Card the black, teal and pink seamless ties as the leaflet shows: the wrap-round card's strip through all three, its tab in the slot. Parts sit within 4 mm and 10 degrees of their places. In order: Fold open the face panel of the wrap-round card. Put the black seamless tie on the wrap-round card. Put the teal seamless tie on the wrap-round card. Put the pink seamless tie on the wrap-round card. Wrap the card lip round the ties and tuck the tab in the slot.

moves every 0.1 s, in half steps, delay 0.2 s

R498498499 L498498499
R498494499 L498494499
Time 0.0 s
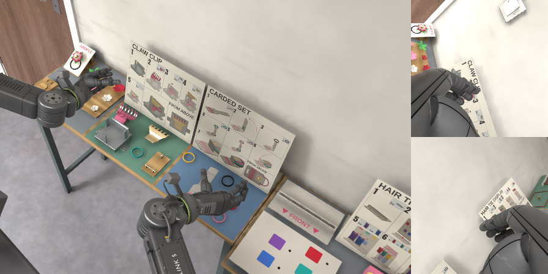C553 R523706373528534590595501470081t513490603i518589604m503590605r489590602l476588586e506697269 L449709453591505541539458418080t513510603i518411604m503410605r489410602l476412586e347688425

R499484497e499484502 L498484499e502486501
R497468497e500468500 L497468497e502468501
R497450497e499452502 L497450497e502452501
R497436497e499442502 L497436497e501444498
R498432499e499440502 L498432499e501442498
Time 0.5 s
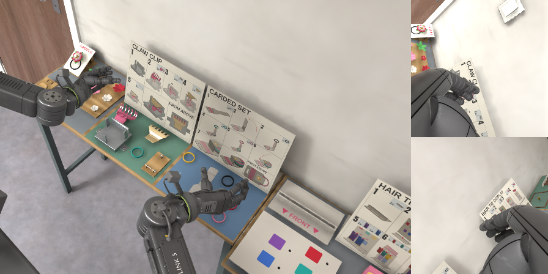C553 R523704373528534590595501470081t513490603i518589604m503590605r489590602l476588586e506695269 L449706453591505541539458418080t513510603i518411604m503410605r489410602l476412586e347686425

R498436499e499442502 L498436499e502444501
R498442499e501444503 L498442499e502444501
R498442499e501444503 L498442499e502444501
R499444497e501444503 L499444497e502444501
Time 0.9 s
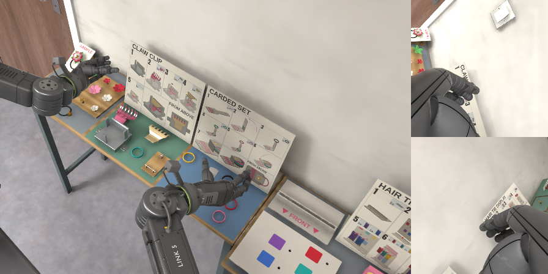C553 R523694373528534590595501470081t513490603i518589604m503590605r489590602l476588586e505685269 L449696453591505541539458418080t513510603i518411604m503410605r489410602l476412586e347677424

R499444497e499444502 L499444497e502444501
R497444497e499444502 L497444497e502446501
R497444497e501446503 L496444499e502446501
R496450499e501446503 L496450499e503446503
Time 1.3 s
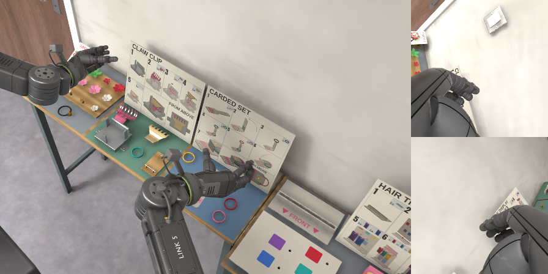C553 R523685373528534590595501470081t513490603i518589604m503590605r489590602l476588586e505677269 L449687453591505541539458418080t513510603i518411604m503410605r489410602l476412586e347668425

R498460499e503454503 L498462499e505452504
L499478497
hold
hold
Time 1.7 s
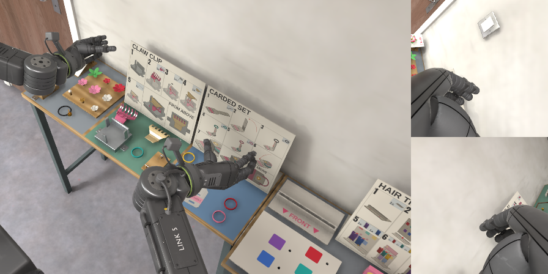C553 R523677373528534590595501469081t513490603i518589604m503590605r489590602l476588586e506668269 L449680453591505541539458418080t513510603i518411604m503410605r489410602l476412586e347659425

hold
hold
Lm500501500
Li498500500m500516499r500509501l500502501
Li497500500m500537488r500536496l502520506
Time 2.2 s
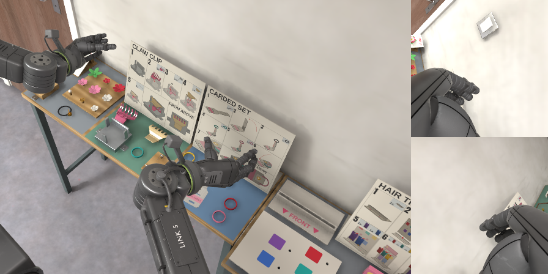C553 R523675373528534590595501469081t513490603i518589604m503590605r489590602l476588586e506666269 L449678453591505541539458418080t513510603i518411604m503411605r489410602l476412586e347657425

L498498499i496500500m501548468r502554473l505545497
Li497500500m502537463r502546457l506552474
Li498500500m502517472r502522461l504535460
Lr501504479
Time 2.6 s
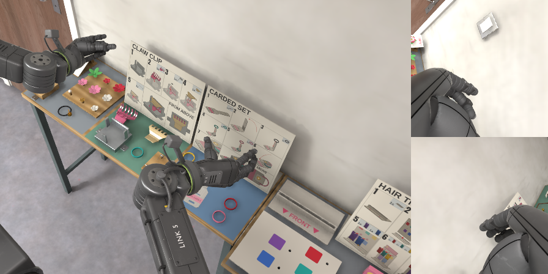C553 R523675373528534590595501470081t513490603i518589604m503590605r489590602l476588586e506666269 L449678453591505541539458418065t513510603i514411604m504454586r490456589l479444590e347657425

Lm500502494l500501486
Lm500500496r500500498l501500498
Rm500499500 Lr500500497l500500498
Ri498500500m500484499r500491501l500498501 Lr500500498
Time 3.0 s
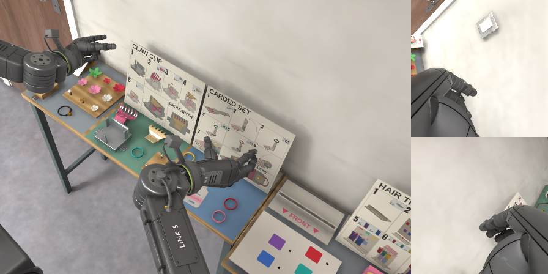C553 R523675373528534590595501470081t513490603i518589604m503590605r489590602l476588586e506666269 L449678453591505541539458418060t513511603i513411604m505464565r492467559l482468552e347657425

Ri496500500m500463488r500464495l502480506 Lm500500499r500500498
Ri496500500m501452468r502446473l505455497
Ri497500500m502463463r502455456l506448474
Rm502483472l504465460
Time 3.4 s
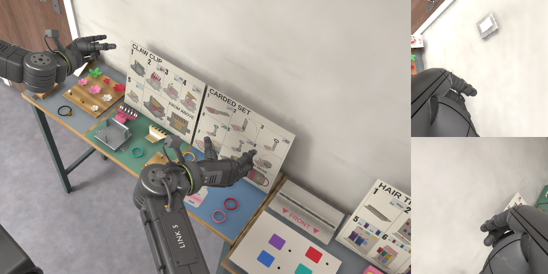C553 R523675373528534590595501470074t513490603i515589604m503564600r489568602l477577590e506666269 L449678453591505541539458418061t513511603i513411604m505463563r492467556l482468551e347657425

hold
Rm500498494l500499486
Rm500499496r500500498l501500498
R499500496r500500498l501500498
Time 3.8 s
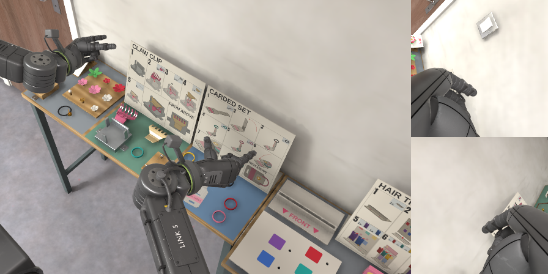C553 R523675373528534590595501470061t513489603i513589604m505537566r491533560l482532553e506666269 L449678453591505541539458418061t513511603i513411604m505463562r492467556l482468550e347657425

R508508490496500499500
R524522481492502497500r500500498e500510483
R543540468487502495500l500500499e500522468
R561562453482502496500e499536453
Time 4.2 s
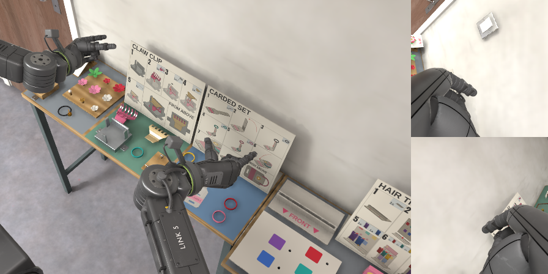C553 R524676372528535589595501470061t513489603i513589604m505536563r491533558l483532551e506667269 L449678453591505541539458418061t513511603i513411604m505463562r492467556l482468550e347657425

R572586438475500498500r500500499e497552440
R577614425469496498500e494570430
R572644419464492500500r500501499e492586425
R556674418463484504500e487604428
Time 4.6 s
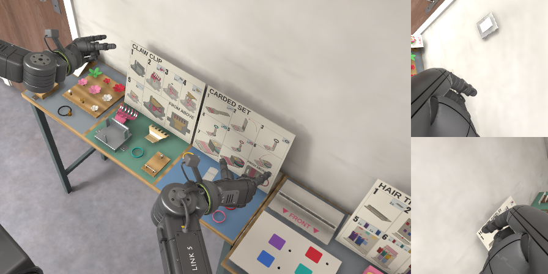C553 R533687365530544585595496469061t513489603i513589604m505536563r491533556l482532550e506672262 L449678453591505541539458418061t513511603i513411604m505463562r492467556l482468550e347657425

R530700426461478508500e482618428
R498720438463468510500
R468734453463464515500e472644452 Le502500501
R438740470464460519500e469654473
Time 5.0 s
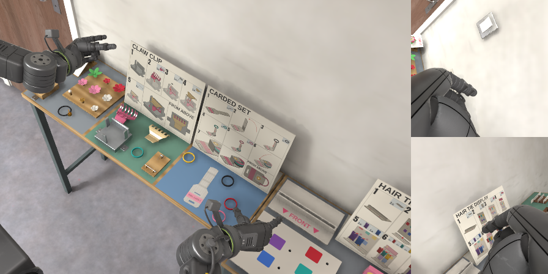C553 R542716352521561576598492479061t513489603i513589604m505536563r492534556l482532550e503688249 L449678453591505541539458418061t513511603i513411604m505463562r492467556l482468550e347657425

R408736496465456522500e470658496
R377726525466450524500
R346704555469440521500
R319676577475432519500e475642566
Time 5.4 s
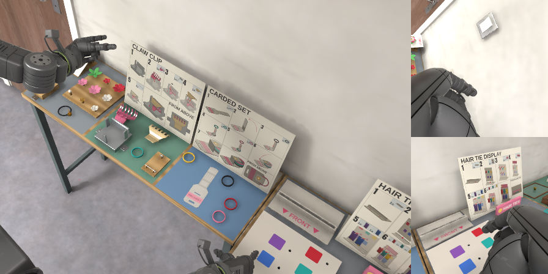C553 R533755347498576565600501502061t513489603i513589604m505536563r492534556l482532550e499712243 L449678453591505541539458418061t513511603i513411604m505463562r492467556l482468550e347657425

R299644592481424512500e479624579
R294612594489422509500e483604587
R301584588492424504500e484588590
R317558577497430501500e488568585
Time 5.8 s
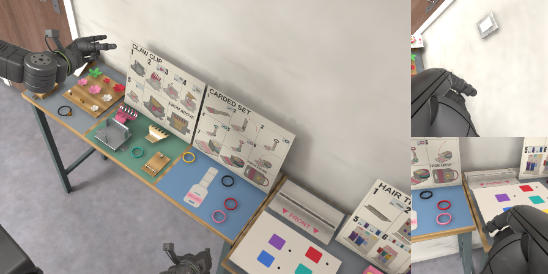C553 R504783359470583548592512537061t513489603i513589604m505536563r492534556l482532550e494736252 L449678453591505541539458418061t513511603i513411604m505463562r492467556l482468550e347657425

R342540560499438497500e491552575
R375524544501450496500e494536561
R412514527501464496500e496522543
R449506514
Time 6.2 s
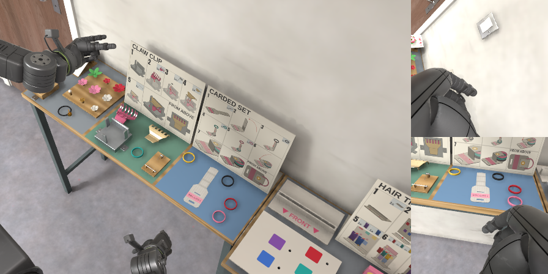C553 R475793372455583531572513568061t513489603i513589604m505536563r492534556l482532550e492749266 L449678453591505541539458418061t513511603i513411604m505463562r492467556l482468550e347657425

R475502504500490500500
R492500499
hold
hold
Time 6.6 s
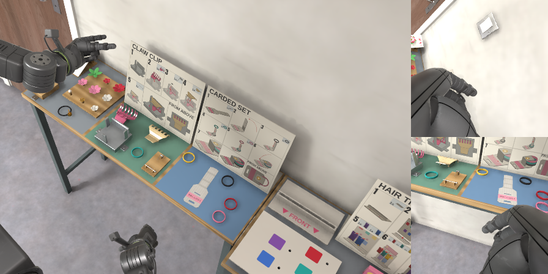C553 R466795375452584526563512577061t513489603i513589604m505536563r492534556l482532550e491752271 L449678453591505541539458418061t513511603i513411604m505463562r492467556l482468550e347657425

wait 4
R497498497
hold
hold
hold
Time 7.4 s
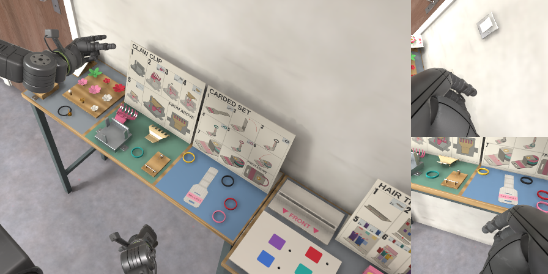C553 R466795374452584526563512577061t513489603i513589604m505536563r492534556l482532550e491752271 L449678453591505541539458418061t513511603i513411604m505463562r492467556l482468550e347657425

hold
L499504496498500499500
L504516493491502501500
L513534487480506504500
L524554479468510506500
L533574467456514506500
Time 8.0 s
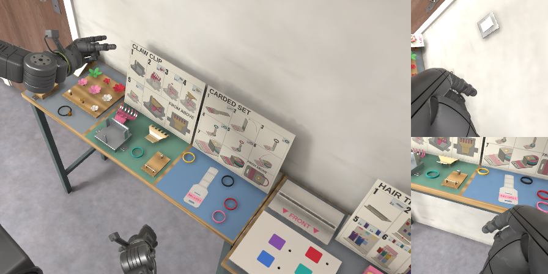C553 R466795374452584526563512577061t513489603i513589604m505536563r492534556l482532550e491752271 L449679453591505541539457419061t513511603i513411604m505463562r492467556l482468550e348657425

L542594453441518505500
L548608434427520504500
L553614413414524504500
L557614390401524500500
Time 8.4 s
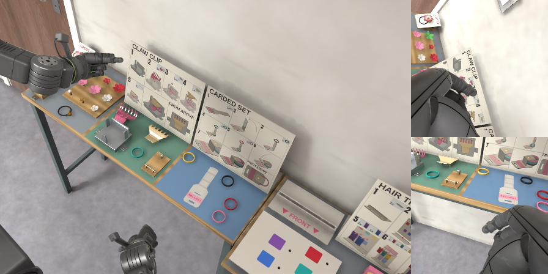C553 R466795374452584526563512577061t513489603i513589604m505536563r492534556l482532550e491752271 L454690448593516533536441427061t513511603i513411604m505463562r492467556l482468550e351660427

L559604370389522496500
L565586355377520489500
L567560348368514484500
L573530350360508477500e550582528
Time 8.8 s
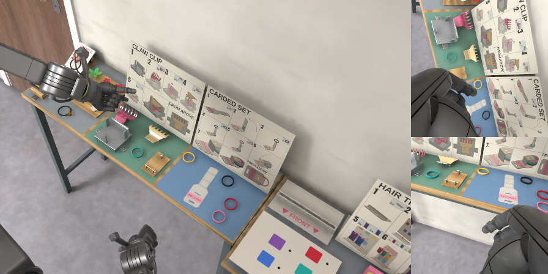C553 R466795374452584526563512577061t513489603i513589604m505536563r492534556l482532550e491752271 L463709432595528510530413462061t513511603i513411604m505463562r492467556l482468550e358666431

L578496366355498471500e547586524
L585468394353486466500e548594521
L591448438354470463500e545602517
L596446491358454464500e547612512
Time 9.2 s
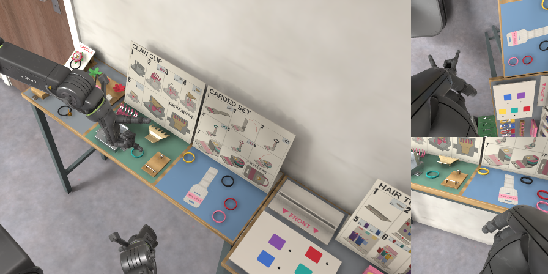C553 R466795374452584526563512577061t513489603i513589604m505536563r492534556l482532550e491752271 L473717410597520488522405521061t513511603i513411604m505463562r492467556l482468550e366677435

L596464546365436468500e544620507
L591498593376422479500
L575548625387410495500e537624491
L552604636397404517500e535620485
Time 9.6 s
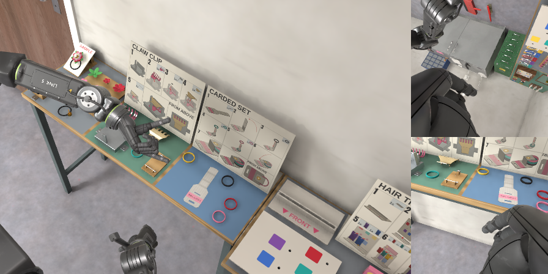C553 R466795374452584526563512577061t513489603i513589604m505536563r492534556l482532550e491752271 L491708402600494504493456590061t513511603i513411604m505463562r492467556l482468550e374692437

L525660629404408539500e529620478
L497704601410418560500e522618472
L470728562414432572500e517612468
L448736516417448581500e512602464
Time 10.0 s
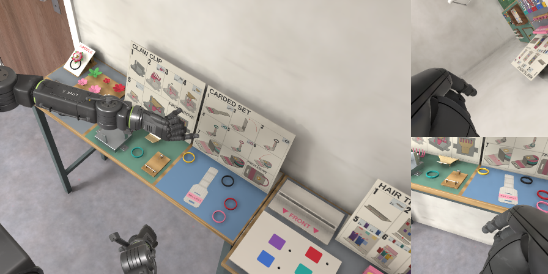C553 R466795374452584526563512577061t513489603i513589604m505536563r492534556l482532550e491752271 L501720424585515551448510585061t513511603i513411604m505463562r492467556l482468550e379710436

L430726476421466583500e510592463
L419704440423480582500e507582462
L416672418427494572500e504574463
L420638407432502563500e504564463
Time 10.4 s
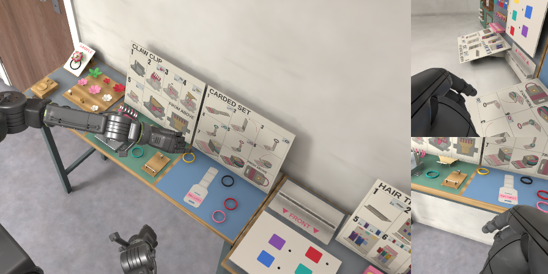C553 R466795374452584526563512577061t513489603i513589604m505536563r492534556l482532550e491752271 L495758431548569554418514556061t513511603i513411604m505463562r492467556l482468550e381727430

L426606407439508553500e503554467
L436576415447510543500e502542471
L449552427457512532500e501532477
L463532447468510521500e501524484
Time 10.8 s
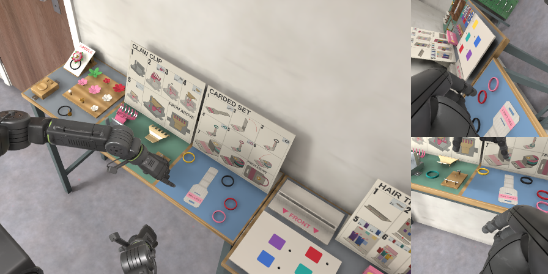C553 R466795374452584526563512577061t513489603i513589604m505536563r492534556l482532550e491752271 L481785417515596522414502551061t513511603i513411604m505463562r492467556l482468550e381738425

L476518466479506512500
L487508483489502507500
hold
hold
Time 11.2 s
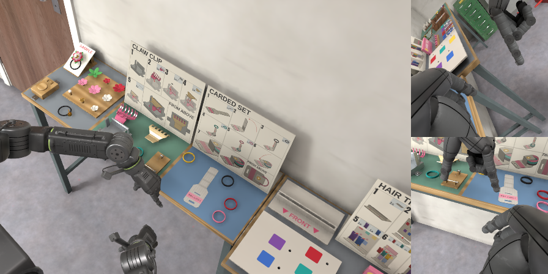C553 R466795374452584526563512577061t513489603i513589604m505536563r492534556l482532550e491752271 L473792407501600502417500556061t513511603i513411604m505463562r492467556l482468550e381743422

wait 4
L496496499
hold
hold
hold
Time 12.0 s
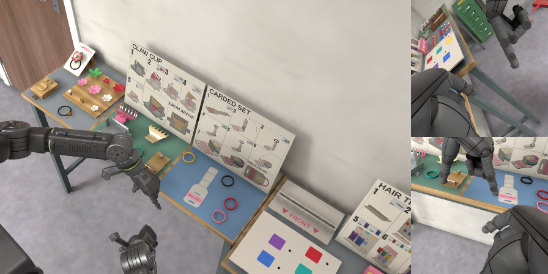C553 R466795374452584526563512577061t513489603i513589604m505536563r492534556l482532550e491752271 L473792406500600500417500556061t513511603i513411604m505463562r492467556l482468550e381743421

hold
B503499500
B511496501
B521493503
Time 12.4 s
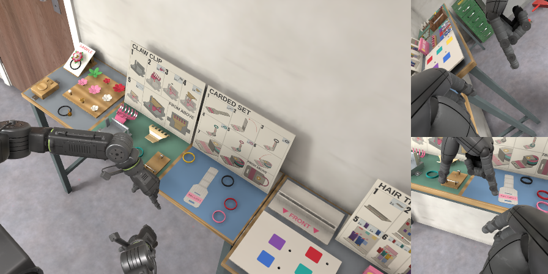C553 R466795374452584526563512577061t513489603i513589604m505536563r492534556l482532550e491752271 L473792406500600500417500556061t513511603i513411604m505463562r492467556l482468550e381743422

B530490504
B538488505
B545485506
B551484507
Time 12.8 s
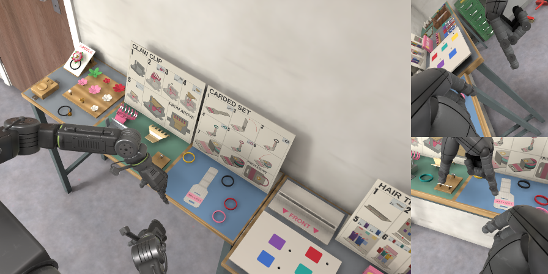C553 R474794380452584525562512577061t513489603i513589604m505536563r492534556l482532550e499753276 L480792411500600500417500555061t513511603i513411604m505463562r492467556l482468550e387743425

B554483507
B555482507
B554482508
B552483507
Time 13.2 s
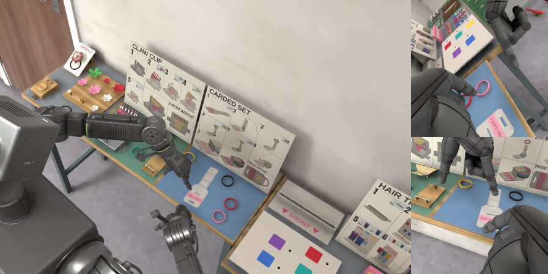C553 R493795393451584524560512579061t513489603i513589604m505536563r492534556l482532550e518752289 L498792425500600500416500554061t513511603i513411604m505463562r492467556l482468550e404743436

R497498497 B548485506
B542487505
B535489505
B526491504
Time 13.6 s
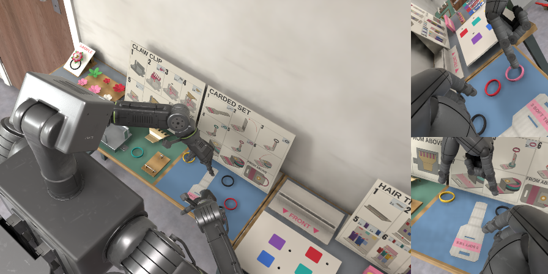C553 R511795406451584523559513580061t513489603i513589604m505536563r492534556l482532550e539752303 L516792438500600500415500552061t513511603i513411604m505463562r492467556l482468550e421743448

B516494502
hold
hold
hold
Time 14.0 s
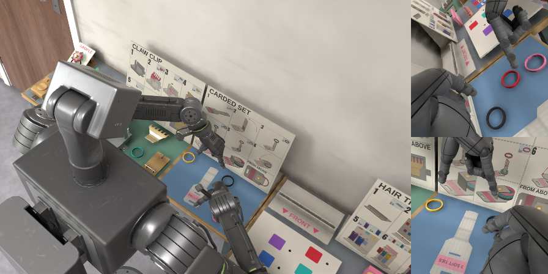C553 R519795413450584523558513580061t513489603i513589604m505536563r492534556l482532550e549752311 L524792445500600500414500551061t513511603i513411604m505463562r492467556l482468550e430743455

hold
hold
hold
hold
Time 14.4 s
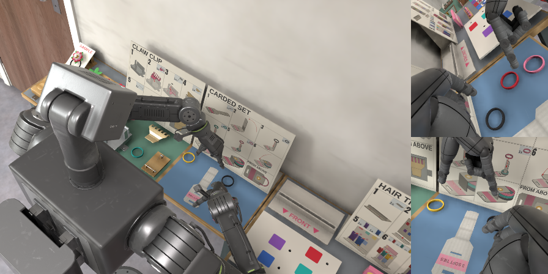C553 R518794412451584523558512580061t513489603i513589604m505536563r492534556l482532550e550752311 L523792444500600500414500551061t513511603i513411604m505463562r492467556l482468550e431743455

hold
hold
hold
hold
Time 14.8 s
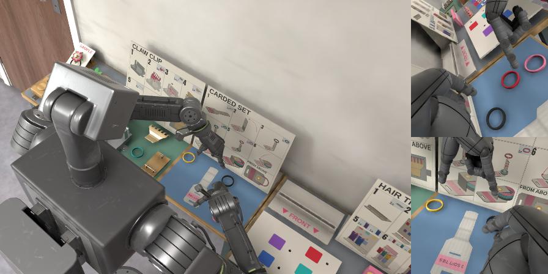C553 R518795412451584523558512580061t513489603i513589604m505536563r492534556l482532550e550752311 L523792444500600500414500551061t513511603i513411604m505463562r492467556l482468550e431743455

R498500499 L498502499
R496510501t500506501i500495501 L498516499t500494501i500506501
R491520501t500511501i500489501 L498536499t500491500i500511498
R489528502t500512501i500488501 L499562497t500489495i500511495
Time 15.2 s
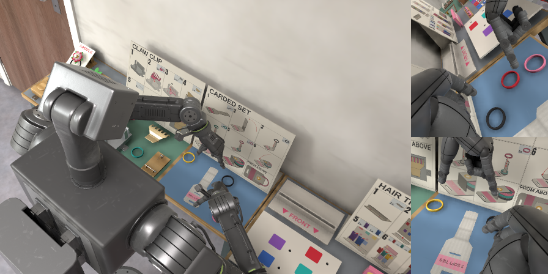C553 R518795412451584523558512580060t513489603i513589604m505536563r492534556l482532550e550752311 L523792444500600500414500551061t513510603i513411604m505463562r492467556l482468550e431743455

R489532502t500506500i500494500 L499582497t500487489i500512488
R490532503t500505500i500495500 L499592497t500488487i500511488
R490532503t500505500i500494500m500500499 L498592499t500491492i500506494
R489534502t500515500i500484500m500500498r500500498l500501498 L498580499t500493499i500506499m500500499r500499498l500499499
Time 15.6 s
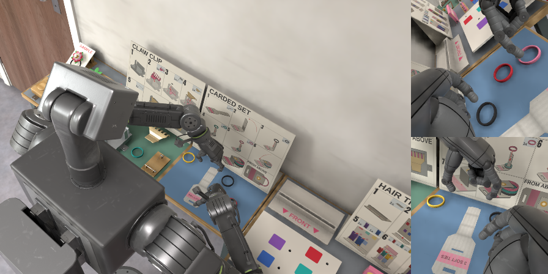C553 R517799413450584523558513580043t513501604i513577605m505536563r492534556l482532550e548754311 L523802444500600500414500551037t513495598i513428597m505463562r492467556l482468550e432746452

R489534502t500501500i499500500m500501500r500500499l500501500 L498564499t500501499i500500499m500501500r500500499
R488534504r500499500 L499538497t500499499i500501499m500501500
R488532504m500500501r500500501l500500501 Lt501489497i502512495m500500498r500500499l501500499
R489532502i500503500 Lt500498498i500500499m500499500r500500501l501501501
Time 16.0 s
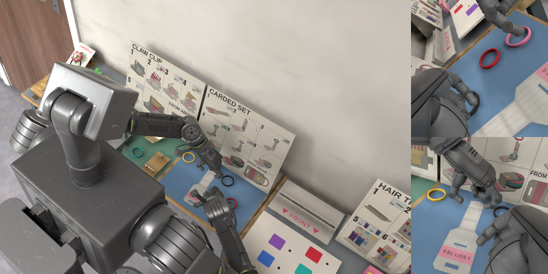C553 R516805414450584523558513580031t513509605i513569605m505537562r492534555l482533549e545757312 L523815444500600500414500551028t513489593i513434592m505464562r492466555l482467550e434751447

R489532502 Lt500493498i501506498m500499499r500500499l501500500
R489534502 Lt500505500i499493502m500500502r500500501l500500501
R490534503 Li499496501
R492536504
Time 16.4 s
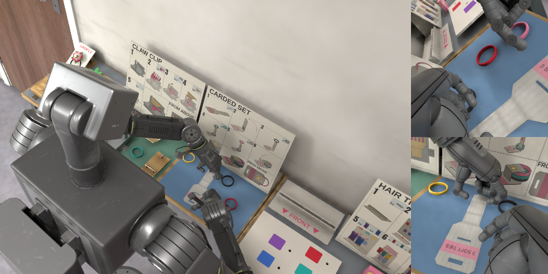C553 R514810414450584523558512580038t513504604i512574605m505536563r492534556l482533550e543759313 L523816444500600500414500551020t513483590i514438590m505463561r492466555l483467550e435751446

R495536502
R496532499
R499526496
R499516496
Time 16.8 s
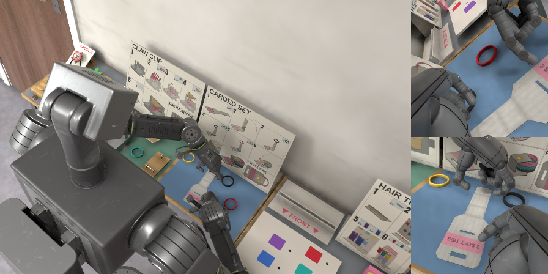C553 R513816415450584523558513580038t513504604i512574605m505536563r492534556l482533550e540761314 L523816444500600500414500551026t514488591i513434591m505464563r492466556l482467550e435751446

hold
R499506497500498500500 L498500499
hold
hold
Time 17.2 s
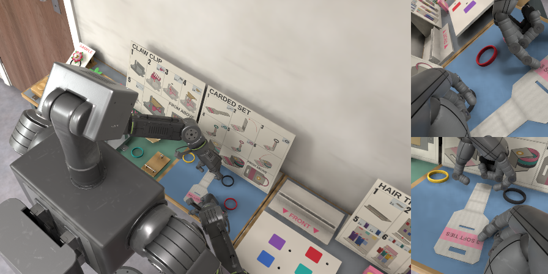C553 R513818415451584523558512580038t513504604i513574605m505536563r492534556l482533550e539762314 L523816444500600500414500551026t514488591i513434591m505464563r492466556l482467550e435751446

hold
L498516499
L498534499500498500500
Ri498501500 L498544499
L498540499
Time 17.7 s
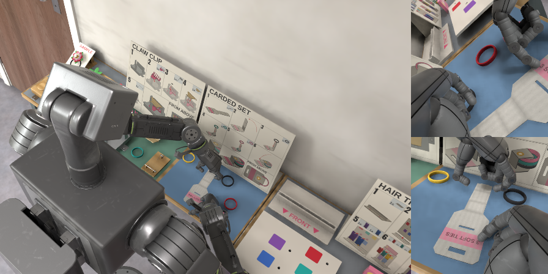C553 R513818415451584524558511581038t513504604i513573605m505536563r492534556l482533550e539762314 L523817444500600500414500551026t514488591i513434591m505464563r492466556l482467550e435752446

hold
L498512499
Lt499500500
hold
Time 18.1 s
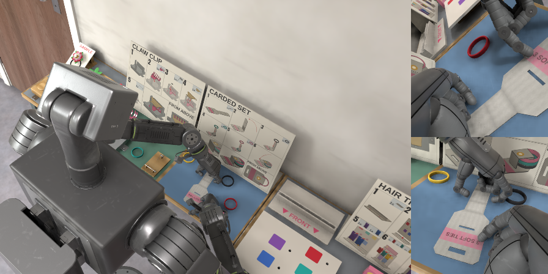C553 R513818415451584524557511581038t513504604i513574606m505536563r492534556l482533550e539762314 L523823444500600500414500551026t514488591i513434591m505464563r492466556l482467550e437753443

Ri498501499 Lt500497500i500502501
Lt500495500i500505501
hold
hold
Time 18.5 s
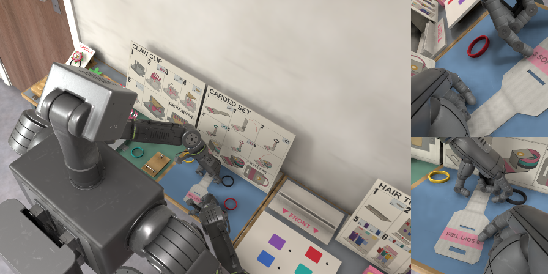C553 R513818415451584524557511581039t513504604i513574605m505536563r492534556l482533550e539762314 L523823444500600500414500550026t513487590i513434591m505464563r492466556l482467550e437753443

Lt500499500i500505500
Ri498501500 Lt500503500
Li501505501
Li500504501
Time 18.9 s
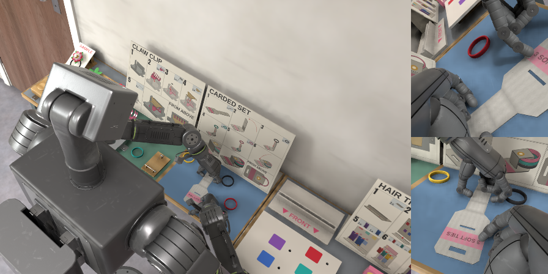C553 R513818415451584523557511581039t513504604i513574605m505536563r492534556l482533550e539762314 L524823444500600500414500550021t513484590i514437591m505464563r492466556l482467550e437754443

Ri498501501 Li500504501
Li500504501
Li500504501
Lt500499500i500501500m500500499r500500499
Lt500496500i500503499m500500497r500500498l500500498
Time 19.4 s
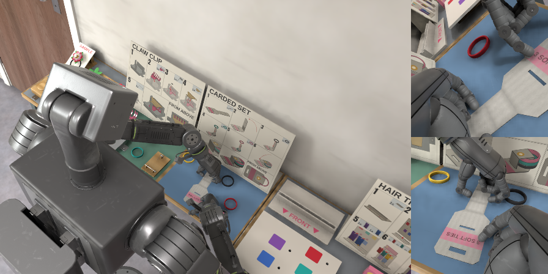C553 R513818415451584524557511581039t513504604i513574606m505536563r492534556l482533550e539762314 L524823444500600500414500550020t513486590i514442591m505464563r492466556l482467550e437754443

Lr500500497
Ri498502499 L496504501503500499500i500504499m500500497l501500498
L496496499508500496500i501505499m500500497r500500498l501500498
L496488499513500492500r500500498
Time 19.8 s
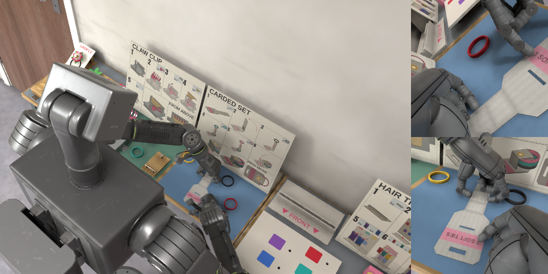C553 R513818415451584524557511581038t513504604i513574606m505536563r492534556l482533550e539762314 L523823444500600500414500550018t513484590i514442591m505463560r492466554l482467549e437754443

L495484496524500487500m500500497r500500498l500500498
L494482494531500483500
R497504497 L494484492537500479500m500500497r500500498l500500498e454504510
L494484492540502476500
